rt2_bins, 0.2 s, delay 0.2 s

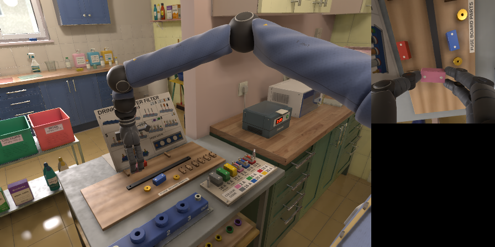R 848 55 88, 1 0 -100, -99 15 -1, 47, tips 0 -36 176, 15 34 178, -15 34 178. Base. Camera 107 310 596, 75 -52 -41, -59 -81 -4

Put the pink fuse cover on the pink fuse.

0 110 93 128 127 127 133 200 128 127 128 128 129 129 128 129 129 128 128 128
